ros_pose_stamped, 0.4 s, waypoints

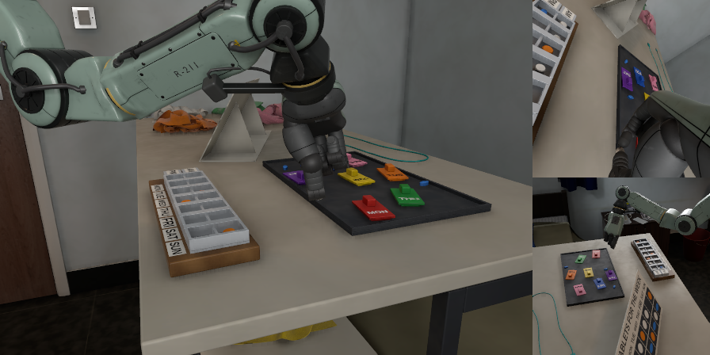R 628 -260 44, 17 -14 -98, 37 93 -7, 1, tips 22 41 129, 25 68 130, 8 54 76, -13 52 67. Base. Camera 448 -745 230, 20 94 -29, 98 -22 -3
pose: {position: {x: 0.6275, y: -0.2598, z: 0.0442}, orientation: {x: 0.183, y: 0.977, z: -0.053, w: 0.098}}
gripper: {position: 0.0011}
thumb: {thumb_x: 0.0221, thumb_y: 0.0406, thumb_z: 0.1288}
index: {index_x: 0.0245, index_y: 0.0678, index_z: 0.1303}
middle: {middle_x: 0.0081, middle_y: 0.0539, middle_z: 0.0758}
ring: {ring_x: -0.0133, ring_y: 0.0519, ring_z: 0.0674}
base: {forward: 0.0000, left: 0.0000, turn_left: 0.000}

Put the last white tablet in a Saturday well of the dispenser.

pose: {position: {x: 0.5555, y: -0.2620, z: 0.0583}, orientation: {x: 0.397, y: 0.912, z: -0.059, w: 0.090}}
gripper: {position: 0.0006}
thumb: {thumb_x: 0.0225, thumb_y: 0.0467, thumb_z: 0.1264}
index: {index_x: 0.0254, index_y: 0.0624, index_z: 0.1276}
middle: {middle_x: 0.0081, middle_y: 0.0531, middle_z: 0.0762}
ring: {ring_x: -0.0133, ring_y: 0.0520, ring_z: 0.0674}
base: {forward: 0.0000, left: 0.0000, turn_left: -0.001}
